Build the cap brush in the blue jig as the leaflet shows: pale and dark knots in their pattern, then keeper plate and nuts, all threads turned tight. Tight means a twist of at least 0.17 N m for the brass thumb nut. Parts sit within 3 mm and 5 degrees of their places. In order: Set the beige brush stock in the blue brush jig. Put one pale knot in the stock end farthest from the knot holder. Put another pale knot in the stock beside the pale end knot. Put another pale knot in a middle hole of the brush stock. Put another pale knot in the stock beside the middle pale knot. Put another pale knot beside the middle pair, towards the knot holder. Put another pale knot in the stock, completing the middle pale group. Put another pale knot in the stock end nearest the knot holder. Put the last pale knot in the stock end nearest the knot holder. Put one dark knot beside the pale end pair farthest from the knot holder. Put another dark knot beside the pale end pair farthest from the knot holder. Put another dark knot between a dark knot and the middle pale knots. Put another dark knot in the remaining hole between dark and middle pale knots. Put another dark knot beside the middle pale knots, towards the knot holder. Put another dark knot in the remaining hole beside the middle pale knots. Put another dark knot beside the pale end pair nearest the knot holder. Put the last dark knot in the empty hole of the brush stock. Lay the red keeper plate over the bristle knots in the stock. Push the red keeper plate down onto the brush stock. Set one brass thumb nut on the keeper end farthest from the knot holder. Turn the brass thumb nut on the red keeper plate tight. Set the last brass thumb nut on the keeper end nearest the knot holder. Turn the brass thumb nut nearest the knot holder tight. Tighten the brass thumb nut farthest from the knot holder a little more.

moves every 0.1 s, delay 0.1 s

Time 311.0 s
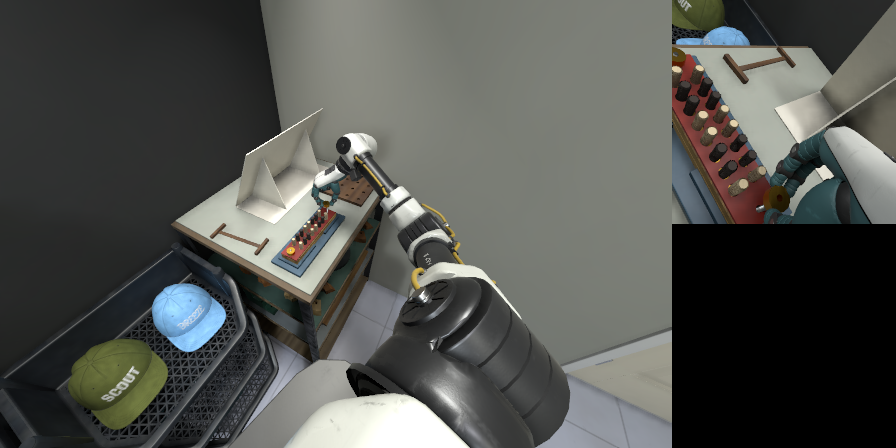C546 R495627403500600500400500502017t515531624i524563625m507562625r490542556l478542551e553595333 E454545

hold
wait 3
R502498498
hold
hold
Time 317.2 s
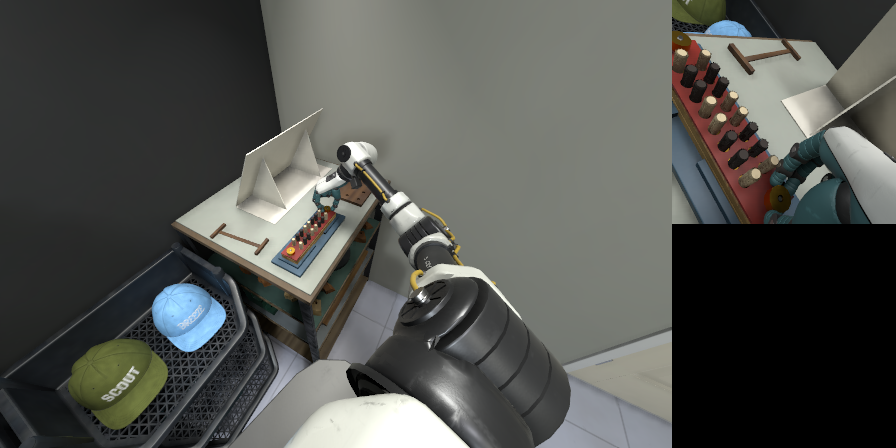C546 R496633403500600500400500507020t514530624i524565625m506564625r490540566l478539560e554597331 E454545

R502499497500539500500t502514496i499492498m499495498r500500497
R501498497501546500500i499492498l501501497
R500498497501546501500t502514496i498490498m500494498r500500497
R499499497500548501500t503516495i498488497m500492497r500500497l500500498
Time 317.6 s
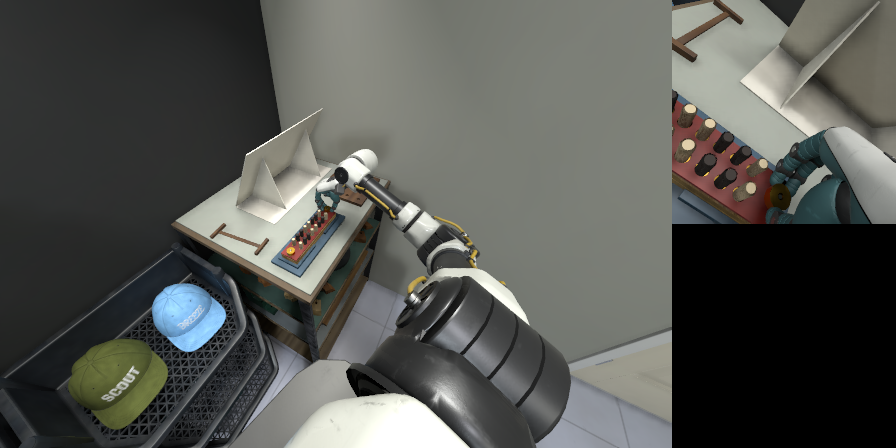C546 R496633403501600500415501553017t514533624i524565626m506563625r490540563l479540557e563598327 E454545

R499499498500552500500t503519493i498487496l500500498
R499498498500551500500t504519493m500492497r500500497l500500498
R499498497501534500500t504521493i498486496m500491497l500501498
R500498497501514500500r500501497l500501498
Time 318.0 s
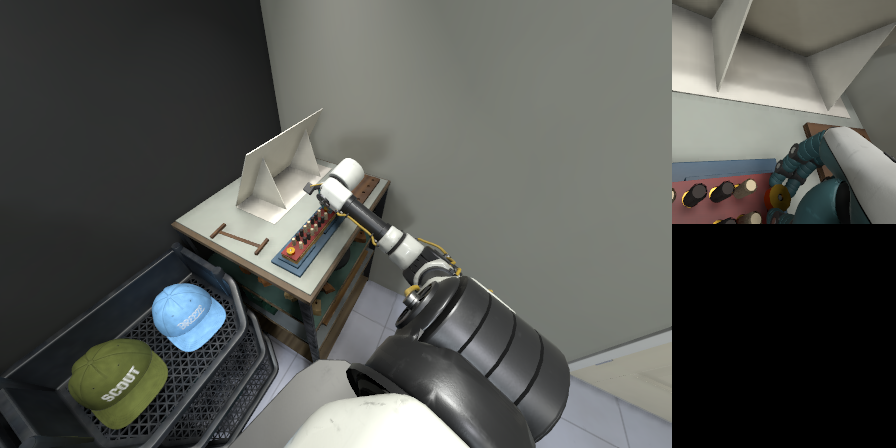C546 R496633403500600501468499595016t513533624i525563626m506562625r490540560l479540554e554611320 E454545

R501499498
Rt505515496i497491497m499494498r500501498l500501498
Rr500501498
R500499498500499499500t503511497i498493498m500496498r500501499
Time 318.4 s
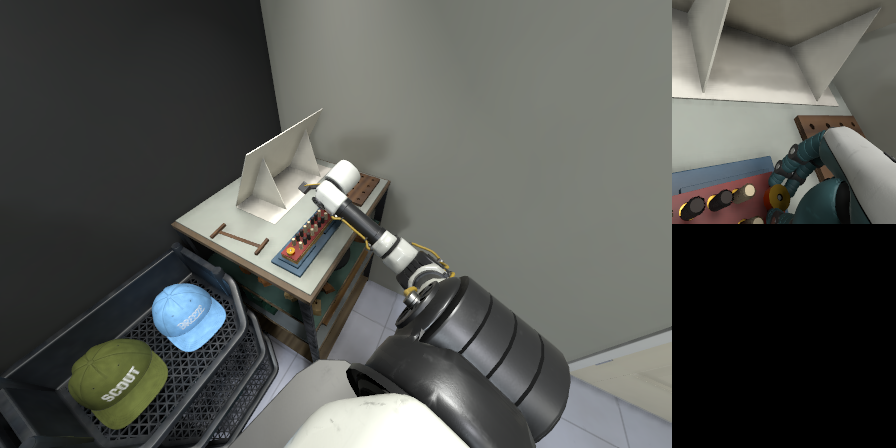C546 R496633403500600501471499596016t514532624i524564626m506562625r490541557l478542552e553612319 E454545

R500499498500496499500t500503499i500497499m501499499r500500501l500500501
R500499498500488500500t499499500i501501500m501501500
R500499498499472500500t499497500i501503500m500503500l500499501
R500499498499456500500t499496500i500504500m500504500
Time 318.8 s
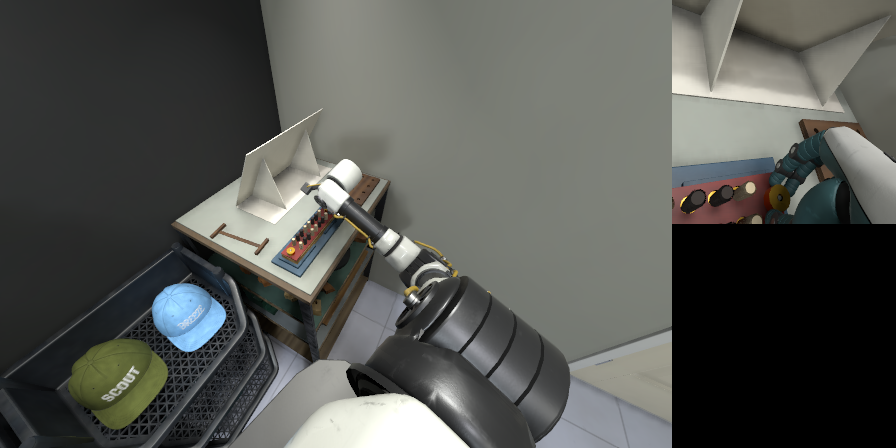C546 R496633403501600500454500589020t514530624i525566626m507564625r490541558l478541553e557608321 E454545

R501499499500451500500i500503500
R501499499500452501500m500502500
R500499499500454500500t500499500r500499502l501500501
R500498498500454500500t501500500i499500499r500498503l501499504
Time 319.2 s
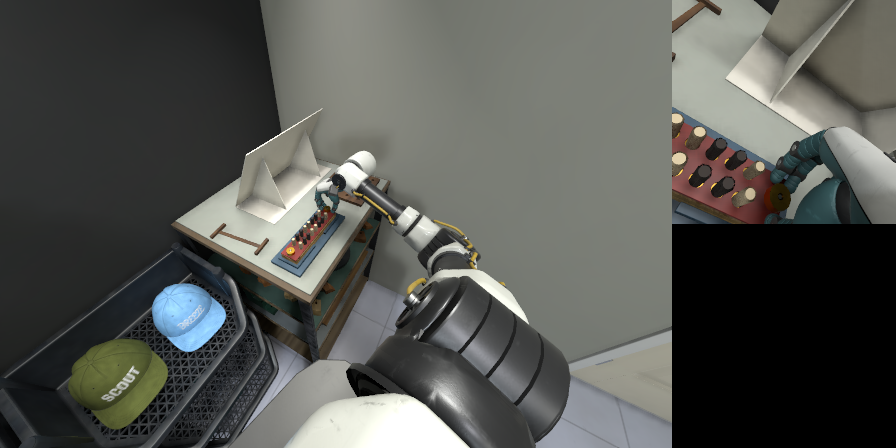C546 R496633403501600500410501544026t513527624i525568626m507567625r490541558l478541553e562598327 E454545

R499499498500456500500t502500500i499499499r500498503
R500498497500470501500r500500502l500500503
Rr500500502l500500502
Rr500500502
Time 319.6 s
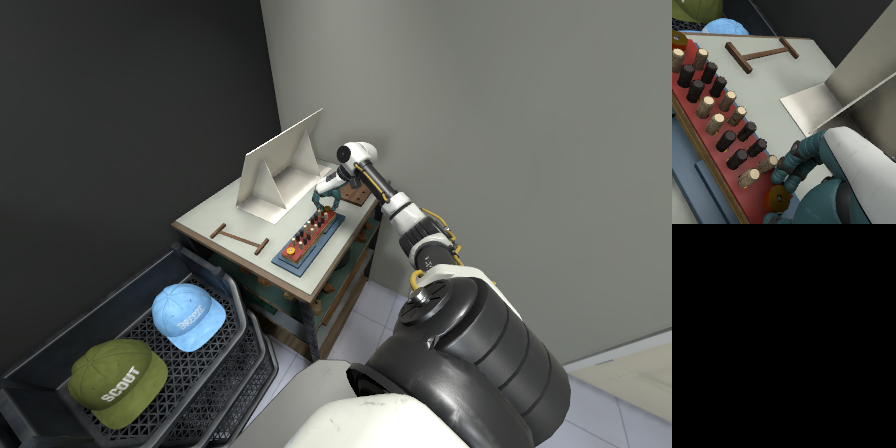C546 R496633403500600500400500503026t515527624i524568625m506567625r491540562l479540557e553596332 E454545

Rt500499500r500500502l500500502
Rr500500502
Rt500505500i500496500m500495500r499501503l500499502
hold
Ri500496500
